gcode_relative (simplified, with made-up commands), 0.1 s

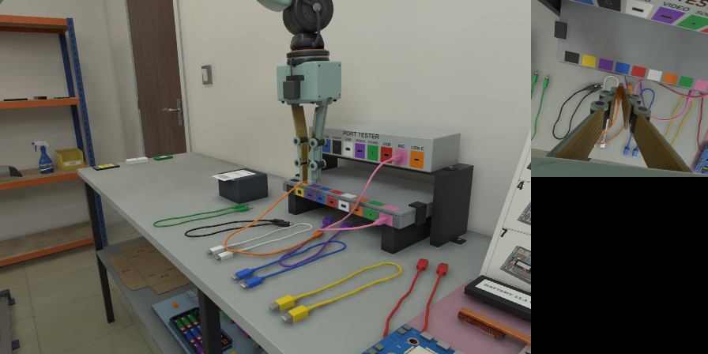R 818 -321 142, 1 0 -100, 7 -100 0, 12. Camera 268 -917 343, 56 79 -25, 81 -59 -4

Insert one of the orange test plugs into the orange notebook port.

G91 G1 X1.7 Y-13.6 Z22.4 A0.1 B0.0 C-0.7 S0.3
